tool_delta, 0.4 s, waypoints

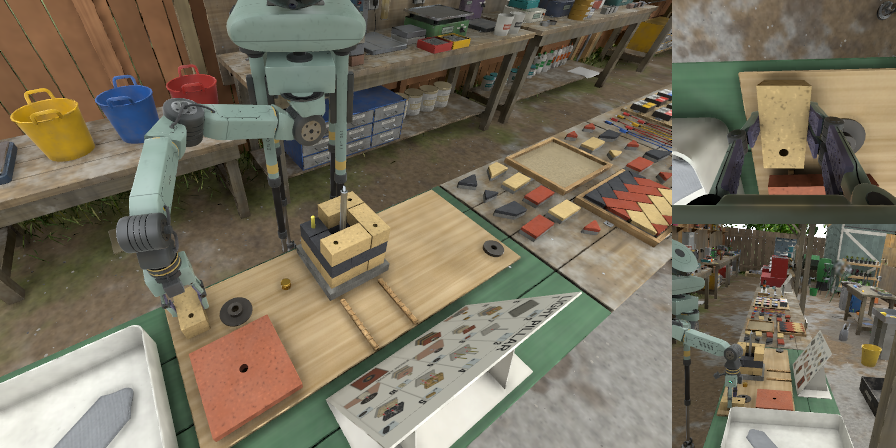R -345 663 394, 0 100 0, 86 0 50, 54. Base. Camera 715, 1 70 71, 100 -1 0

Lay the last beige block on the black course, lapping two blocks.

R500505461499500495490 B500500500
